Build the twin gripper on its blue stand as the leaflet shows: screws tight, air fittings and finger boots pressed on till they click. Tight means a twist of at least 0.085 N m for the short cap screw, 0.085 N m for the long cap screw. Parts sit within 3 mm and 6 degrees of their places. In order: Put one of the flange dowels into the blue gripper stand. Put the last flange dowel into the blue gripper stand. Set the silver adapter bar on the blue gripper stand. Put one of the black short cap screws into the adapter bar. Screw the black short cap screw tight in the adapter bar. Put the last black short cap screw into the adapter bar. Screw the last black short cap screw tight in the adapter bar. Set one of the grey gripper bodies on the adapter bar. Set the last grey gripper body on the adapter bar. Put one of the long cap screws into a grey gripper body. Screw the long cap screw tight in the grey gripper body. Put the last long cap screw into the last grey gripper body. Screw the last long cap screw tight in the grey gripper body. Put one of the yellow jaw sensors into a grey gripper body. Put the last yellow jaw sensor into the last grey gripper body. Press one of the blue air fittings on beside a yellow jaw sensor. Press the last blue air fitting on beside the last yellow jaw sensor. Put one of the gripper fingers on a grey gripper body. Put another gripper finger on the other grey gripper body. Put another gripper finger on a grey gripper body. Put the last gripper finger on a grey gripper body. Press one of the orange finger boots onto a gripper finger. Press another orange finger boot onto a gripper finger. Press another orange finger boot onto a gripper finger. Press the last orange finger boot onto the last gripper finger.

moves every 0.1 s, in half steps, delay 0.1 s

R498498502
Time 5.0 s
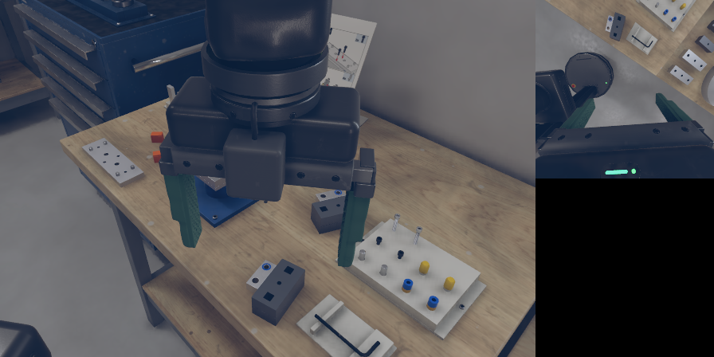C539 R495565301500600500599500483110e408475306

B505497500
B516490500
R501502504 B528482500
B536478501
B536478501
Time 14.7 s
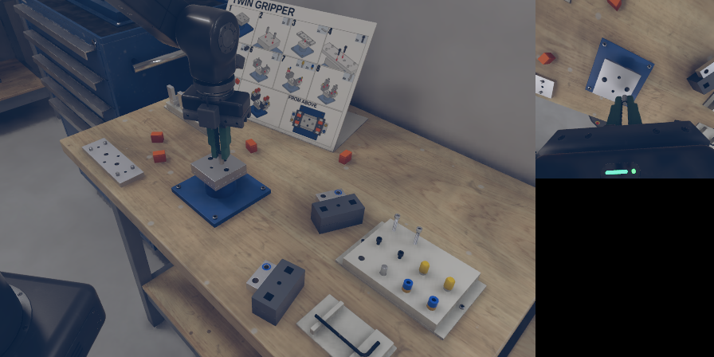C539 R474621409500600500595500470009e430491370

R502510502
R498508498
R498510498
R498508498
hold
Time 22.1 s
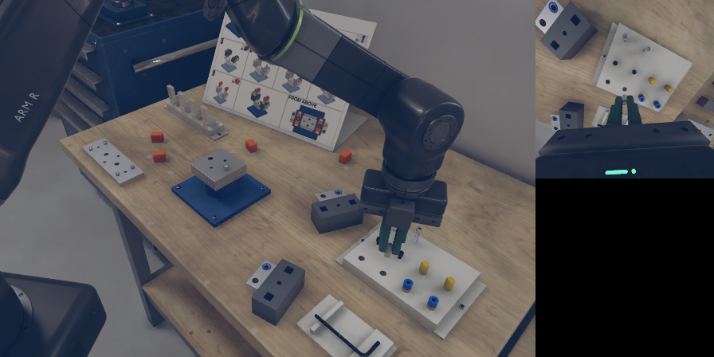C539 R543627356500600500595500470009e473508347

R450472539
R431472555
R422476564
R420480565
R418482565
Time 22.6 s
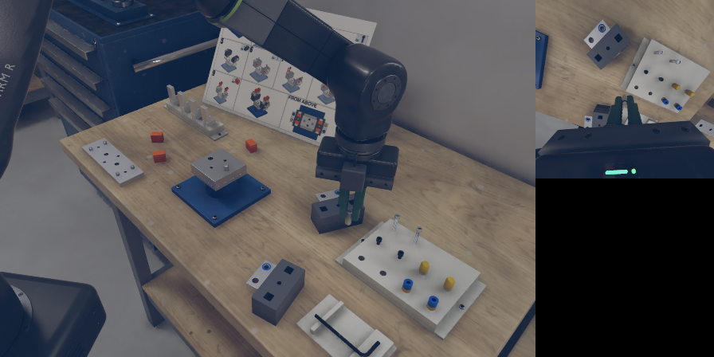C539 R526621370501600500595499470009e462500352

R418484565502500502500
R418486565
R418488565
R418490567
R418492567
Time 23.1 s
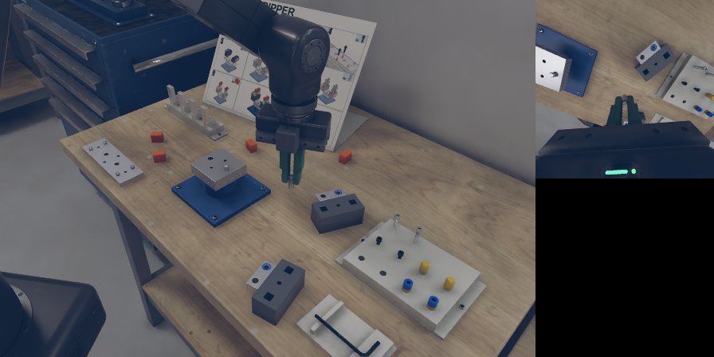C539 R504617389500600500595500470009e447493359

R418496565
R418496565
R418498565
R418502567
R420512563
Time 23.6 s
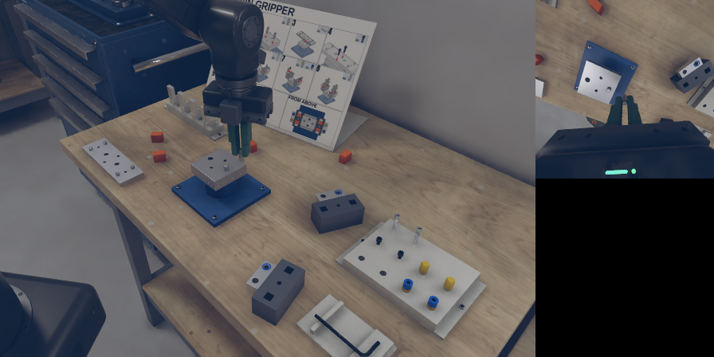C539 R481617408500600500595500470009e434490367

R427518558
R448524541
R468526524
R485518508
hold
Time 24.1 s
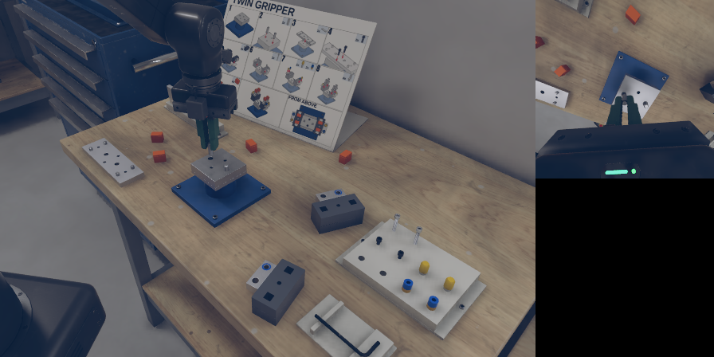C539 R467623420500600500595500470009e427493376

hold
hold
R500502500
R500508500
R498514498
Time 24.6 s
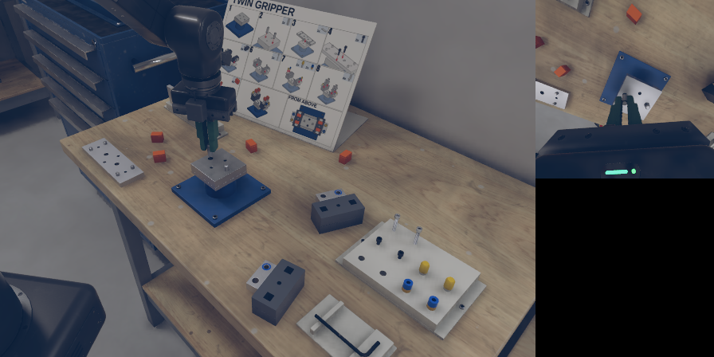C539 R467624420500600500595500470009e427493376

R498514498
R498508498
hold
hold
R498490500
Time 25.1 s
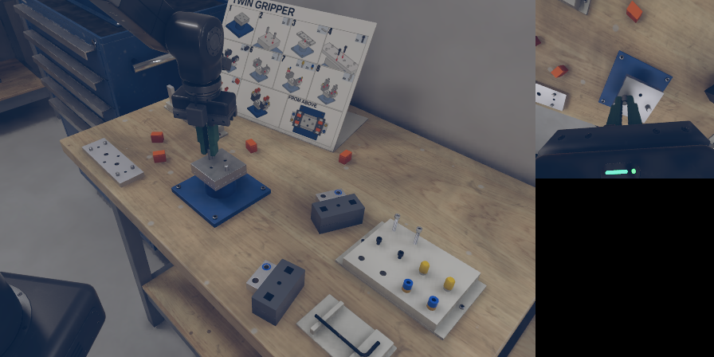C539 R467626420500600500595500470009e427494378

R498474500
R498480498
hold
R500498500
hold
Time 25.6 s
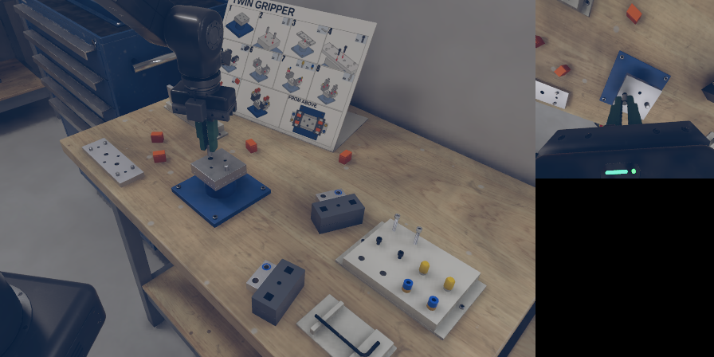C539 R467623420500600500595500470009e427493376

R498498498
R498504498
R498510500
R498514500
R498512498
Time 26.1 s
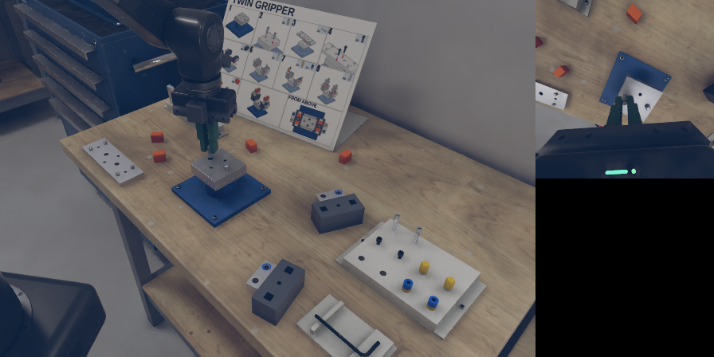C539 R467625420500600500595500470009e427494377

R498510498
hold
hold
R500496498
R500486498
R498486498
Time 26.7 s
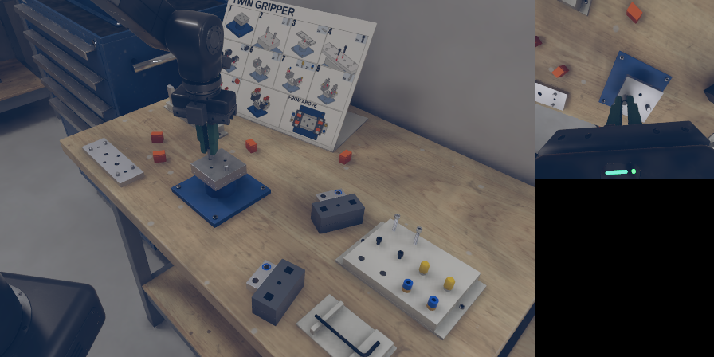C539 R467625420500600500595500470009e427494377

hold
R498496500
hold
hold
hold
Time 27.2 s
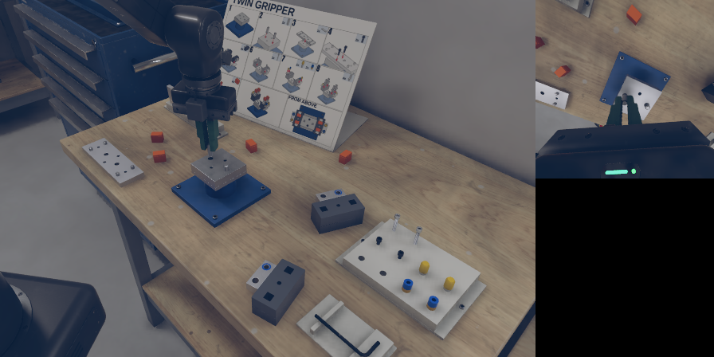C539 R467623420500600500595500470009e427493376

R498504498
R498510498
R498512498
R498512498
R498508498
R498508498
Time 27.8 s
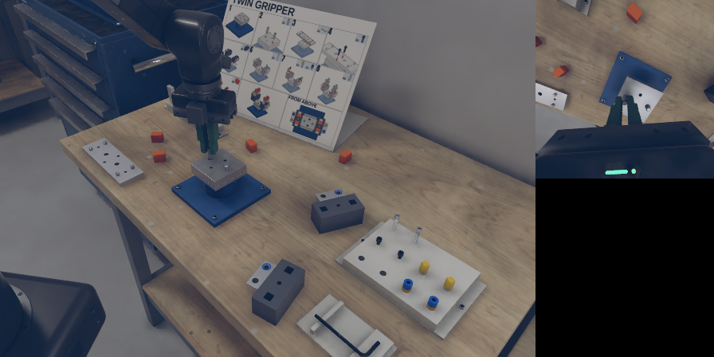C539 R467625420500600500595500470009e427494378

hold
hold
R498492500
R498476500
R498480500
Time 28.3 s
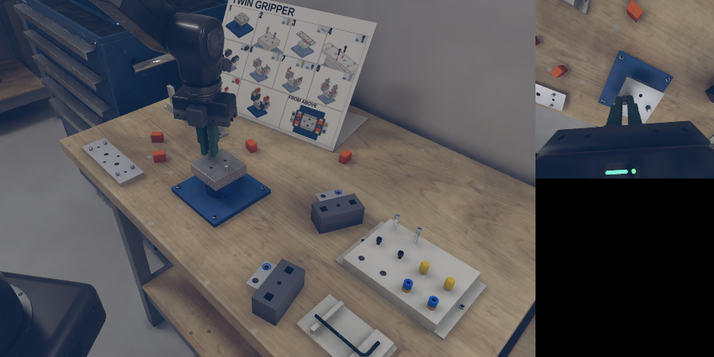C539 R467626420500600500595500470009e427494378

hold
R500498498
hold
hold
hold
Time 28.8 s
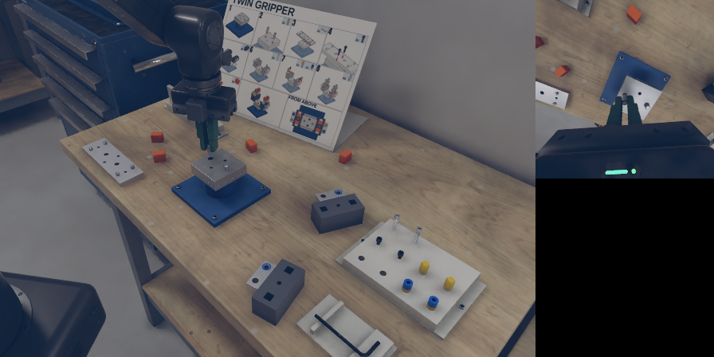C539 R467624420500600500595500470009e427493376

R498502498
R498508498
R498512498
R498514498
hold
hold
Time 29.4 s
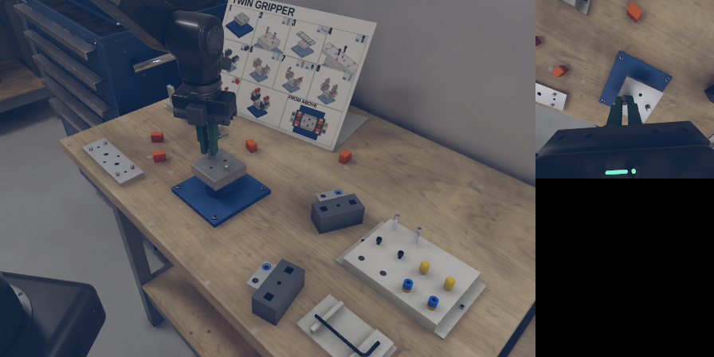C539 R467626420500600500595500470009e427494378

R498498498
hold
R498500500
R498506500
R500512500
R500512500
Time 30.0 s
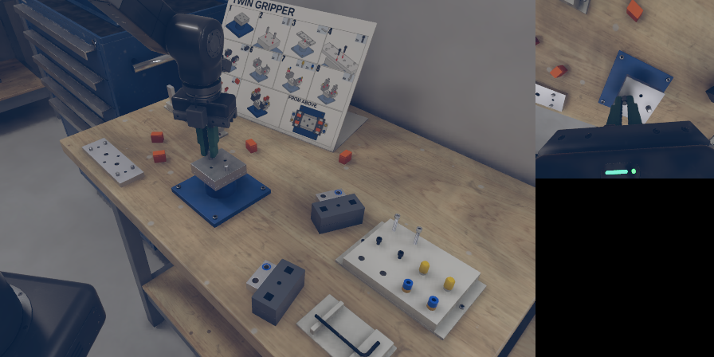C539 R466627420500600500595500470009e428495378

R500508500
hold
hold
R500502500500500498517
hold
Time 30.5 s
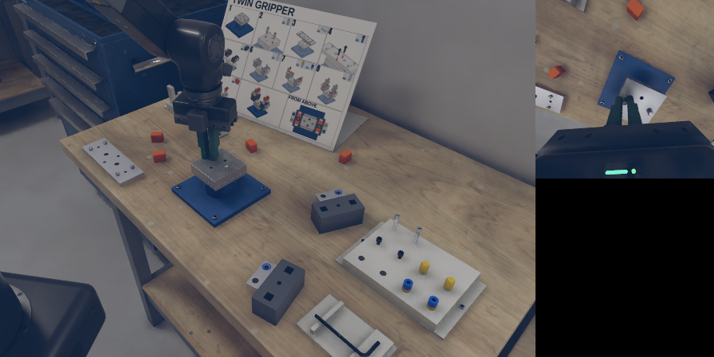C539 R467629420500600500595500470009e428496380

hold
hold
hold
R498500498
R498492498
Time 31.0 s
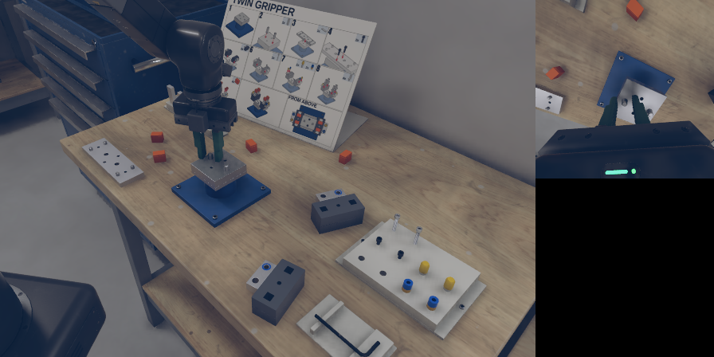C539 R467629420500600500595500470026e428496380

R498478498
R498476498
hold
hold
R498498498
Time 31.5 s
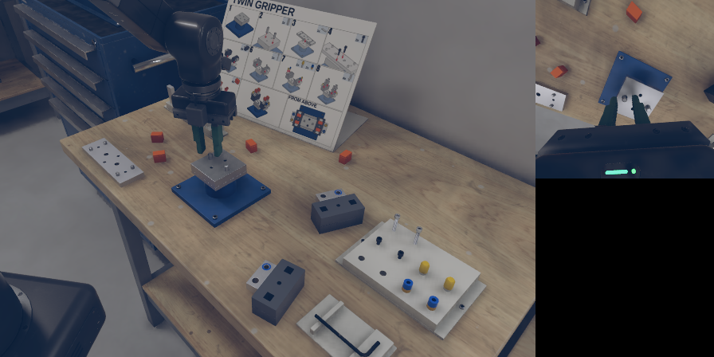C539 R467626420500600500595500470026e427494378

hold
R492490499500498500540
R481478505500492500540
R460474512500484500540
R432482521500474500540
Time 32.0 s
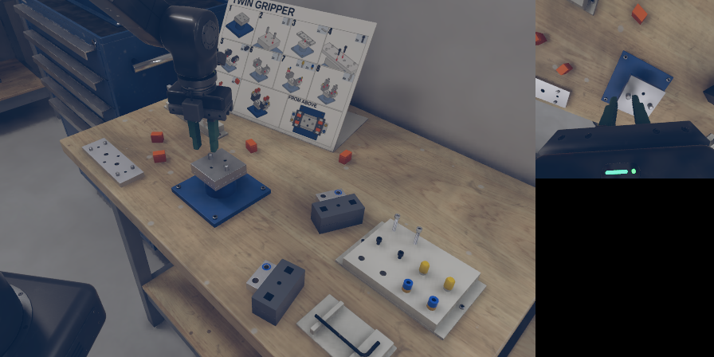C539 R464623421500600500597500474029e426493377

R420494523500466500536
R420504523500464500500
R426510522500464500500
R430514520500464502500
R435516519500464502500
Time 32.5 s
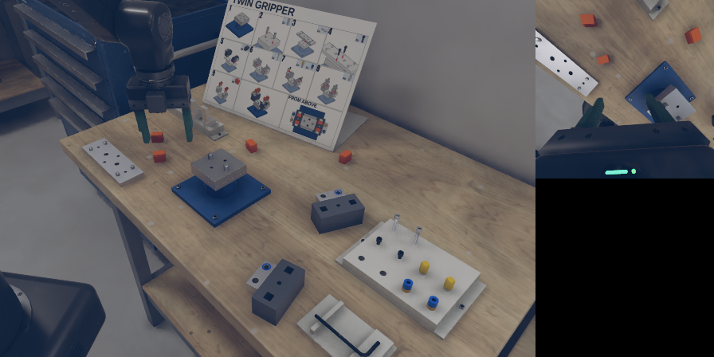C539 R443623427501600500600499507076e414491378

R435516517502464500500
R435518517502464500500
R437518519500464500500
R436522521500466500500
R432524521500466502500
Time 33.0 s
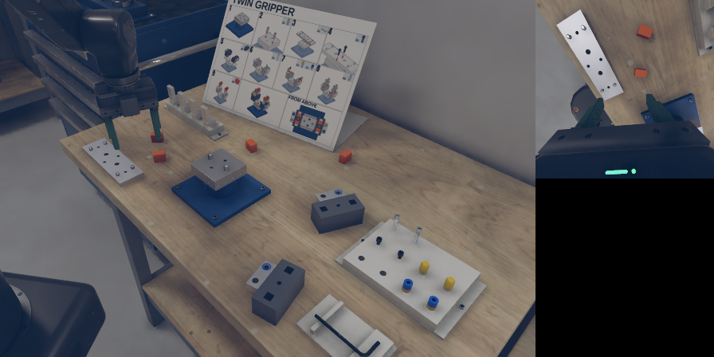C539 R425629433501600500591499541076e405494384

R428528520500464502500
R424536521502464500500
R435538519502472500500
R454534514500480500500
R475524508500488502500
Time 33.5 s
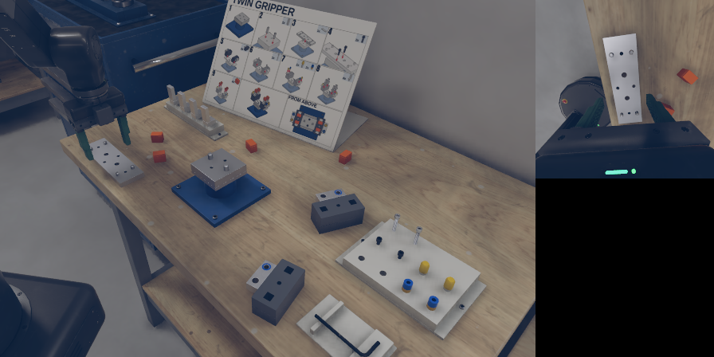C539 R406638439501600500575499566076e394500391

R492510501
hold
hold
R500500498
hold
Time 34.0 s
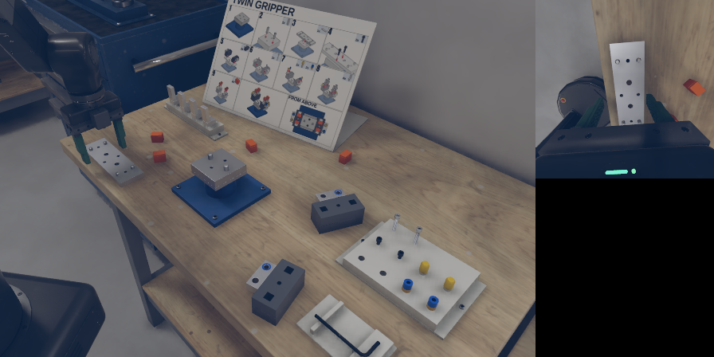C539 R404641440500600500572500569076e392502394

hold
R502500498
hold
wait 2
R505514507500502500500
R510528514500504500500
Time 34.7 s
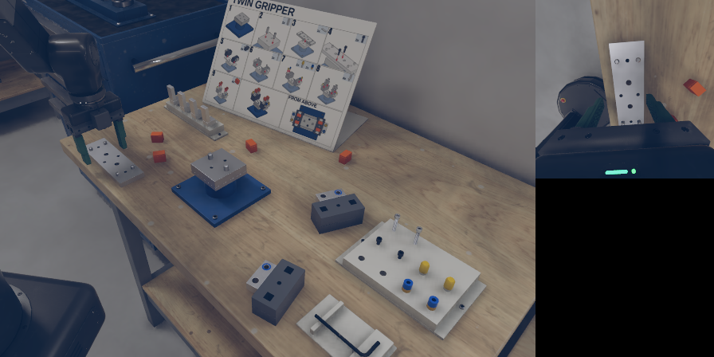C539 R405641440500600500573500569076e392503394

R509532509
R504528501
R500516498
hold
hold
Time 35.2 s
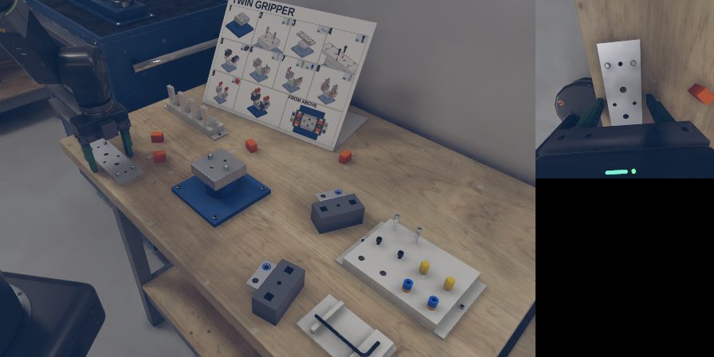C539 R406648442500600500574500568076e392508400

hold
hold
R500498498500500500460
R500498498500500500460
R500498498502500500460
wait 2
R502500498500500500460
R502500498500500500490
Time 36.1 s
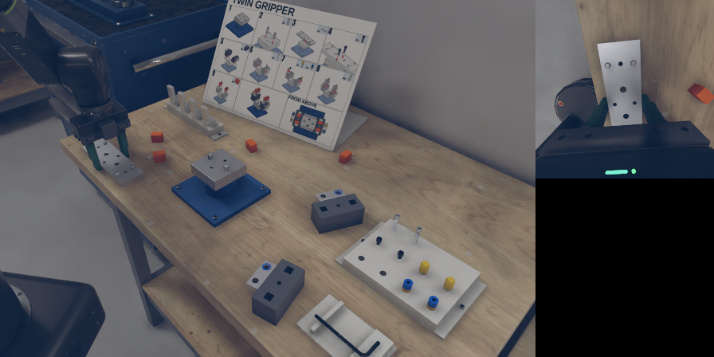C539 R406648442500600500574500568058e392508399

R500500498500500500490
R500492498500500500490
R500478498
R500460498
R500450498
R500450498
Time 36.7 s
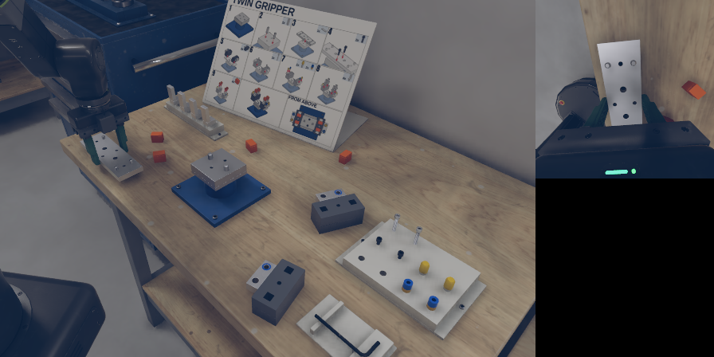C539 R406643442500600500574500568058e393505397

R500460500
R500474500
hold
R500494498
hold
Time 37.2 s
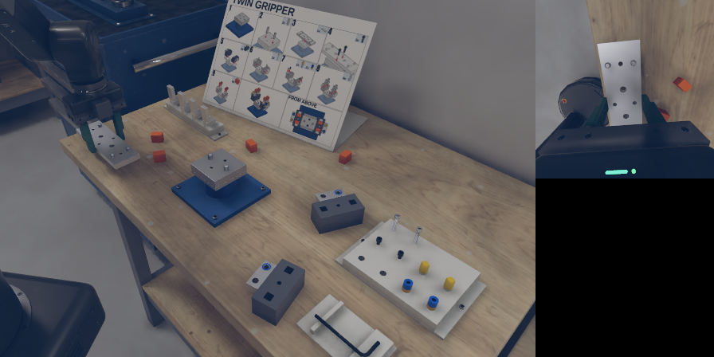C539 R406636442500600500574500568058e393500392

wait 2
R509482495
R522466491
R545456480
R567456469
R582462463
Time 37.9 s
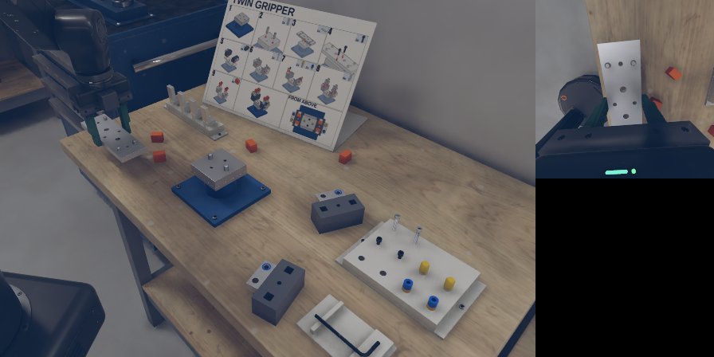C539 R413629439500600501574500568058e396496387

R588470462
R590476462
R593480461
R593484459
R593488459
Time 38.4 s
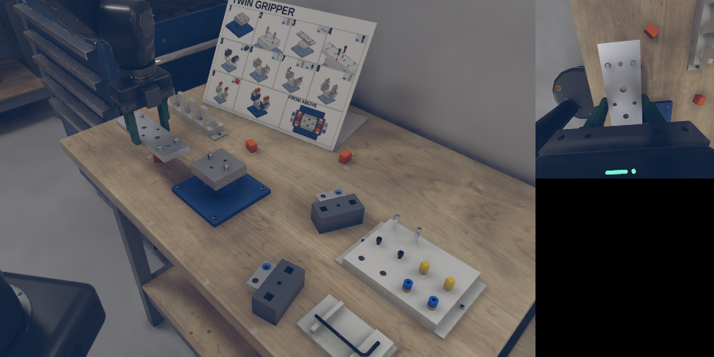C539 R438622429499600501574500568058e409491379

R593492461
R593494461
R589500460
R582506463
R562512475
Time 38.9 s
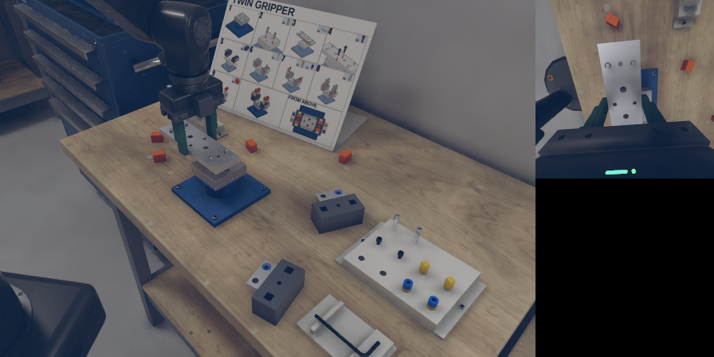C539 R464622418499600500574500568058e423491374

R539514483
R515508492
R502500498
hold
hold
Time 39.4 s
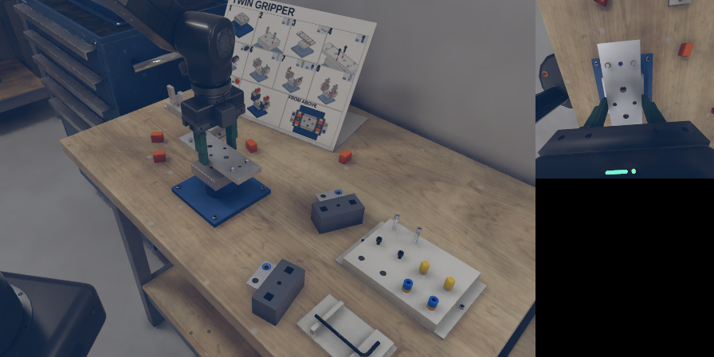C539 R471624415500600500574500568058e430493375

hold
R498496498
hold
R496494497
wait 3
R498502500
R498506500
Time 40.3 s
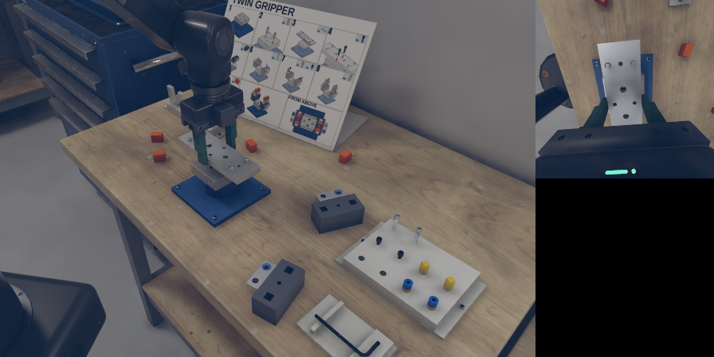C539 R471624415500600500574500568058e429493374

R498510500
R498512498
R498512498
R498512498
R498508498
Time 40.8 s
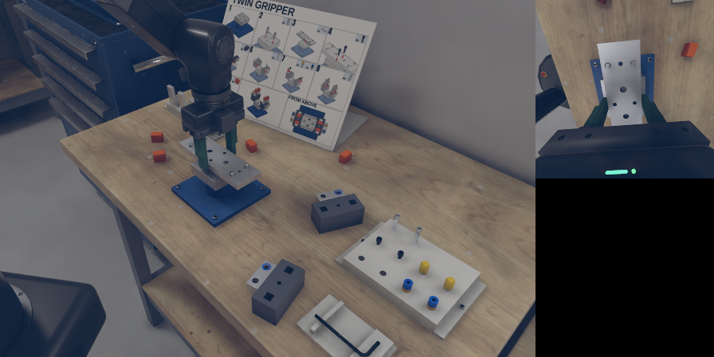C539 R471628415500600500574500568058e431495377

R498500498
hold
hold
hold
R498500498500500500514
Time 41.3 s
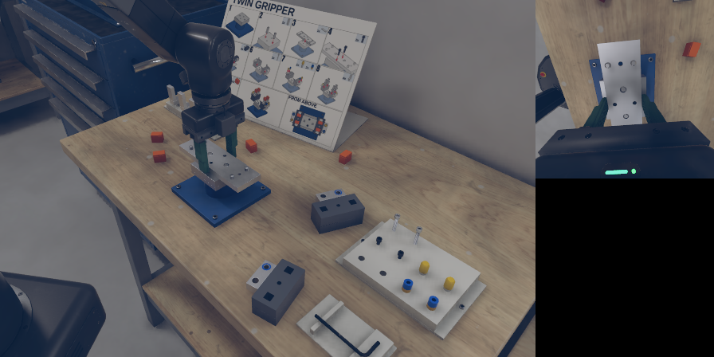C539 R471629415500600500574500568058e431495377

R498500498500500500512
hold
hold
R498498500
R498484500
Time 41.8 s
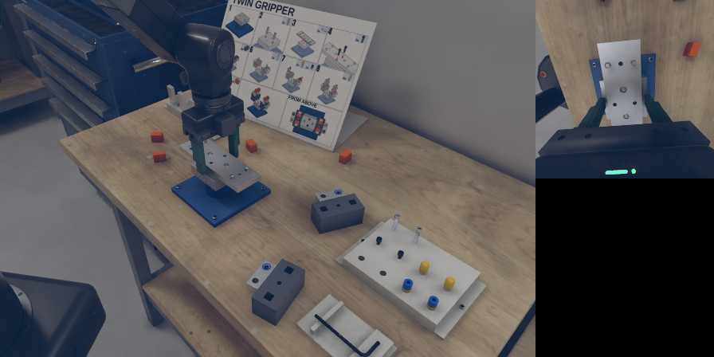C539 R471629415500600500574500568070e431496378

R498466498
R498470498
hold
R500498500
hold
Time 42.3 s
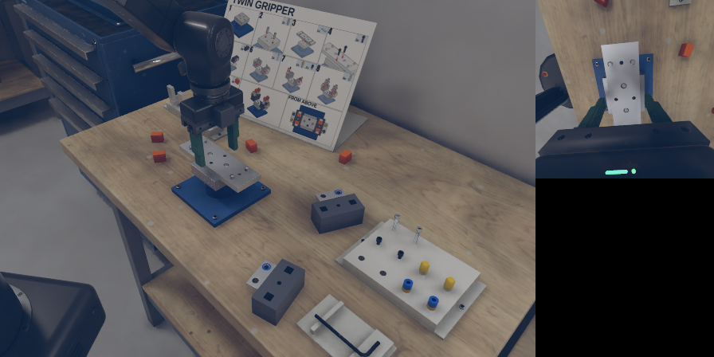C539 R471624415500600500574500568070e430493375

R498496498500500500460
R505488493500500500460
R516476488500500500460
R540474475
R567480459500500500460
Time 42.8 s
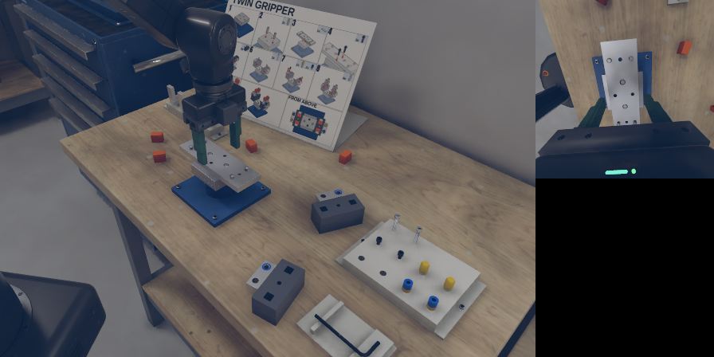C539 R473622414499600500574500568066e430492373

R584492449
R589500446
R587506446
R586510448
R586514448
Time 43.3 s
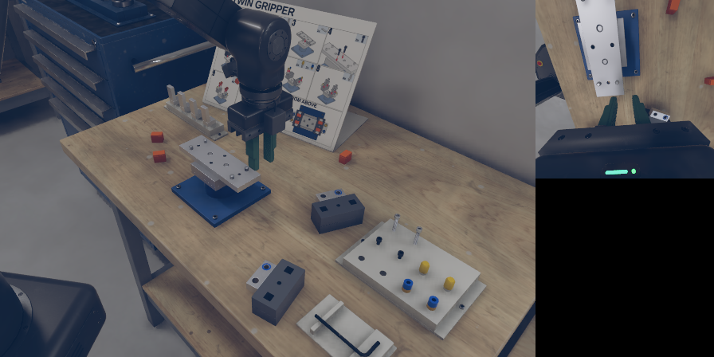C539 R495620401499600500574500568026e442494367

R586516448
R586518448
R584518447
R584522447
R584526447
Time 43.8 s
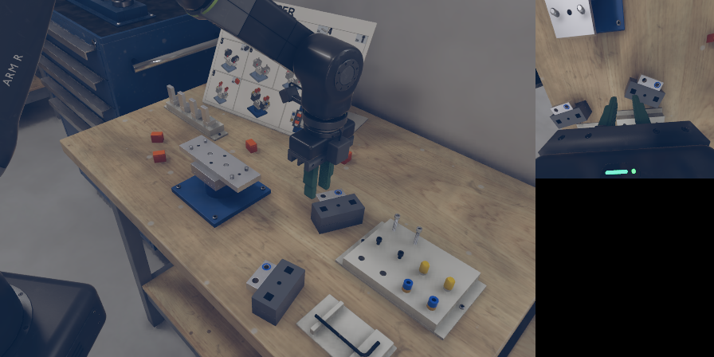C539 R520625387499600500574501568026e459502362

R582528449
R578530453
R560532462
R540528475
R518518488
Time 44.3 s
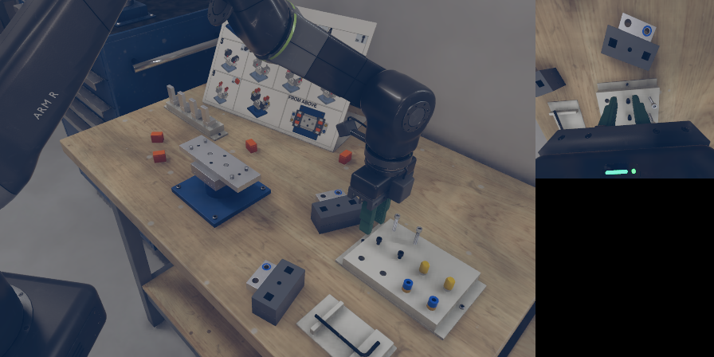C539 R542634374499600500574501568026e474514357

R505506495
R498498498500500498500
hold
hold
hold
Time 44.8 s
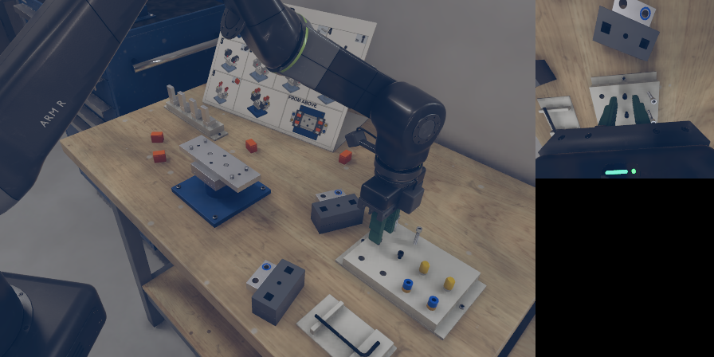C539 R544636372500600500574500568026e476516357

hold
R498498502
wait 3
R498508500
R496516499
R496516499
